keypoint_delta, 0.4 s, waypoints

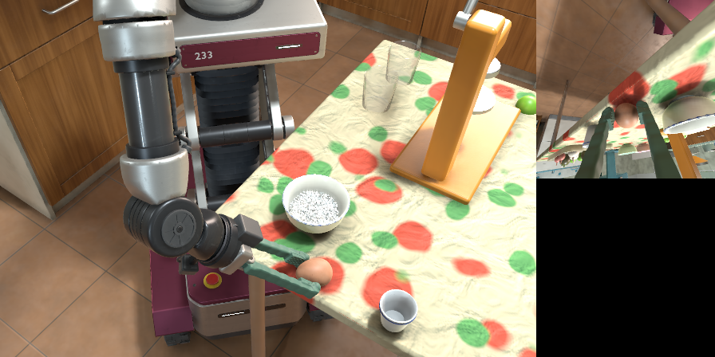R 53 684 442, 68 71 18, -25 0 97, 38. Camera 709, 0 73 68, 100 0 0

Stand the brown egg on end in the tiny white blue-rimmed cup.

R500460501498499504500499495
